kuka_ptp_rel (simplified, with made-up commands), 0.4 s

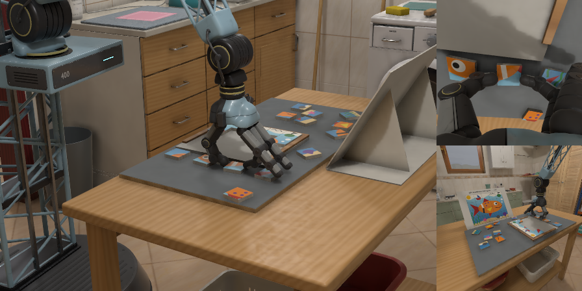R joints 10 43 1 105 -1 30 -6, 712 -108 22, 3 0 -100, 100 -4 3, 41, tips 0 -34 158, 30 122 160, 0 30 160, -30 125 157. Torso joints 493. Camera 1407 -1544 667, -43 83 -35, 89 45 -3

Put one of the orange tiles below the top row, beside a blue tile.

PTP_REL {A1 0.01, A2 -0.32, A3 0.01, A4 0.07, A5 0.01, A6 0.24, A7 0.00}
GRIP(24.4)
SET_thumb({thumb_x 0.0, thumb_y 1.8, thumb_z -0.9})
SET_index({index_x 0.0, index_y -5.1, index_z 4.8})
SET_middle({middle_x 0.0, middle_y -2.2, middle_z -1.2})
SET_ring({ring_x 0.0, ring_y -4.8, ring_z 4.1})
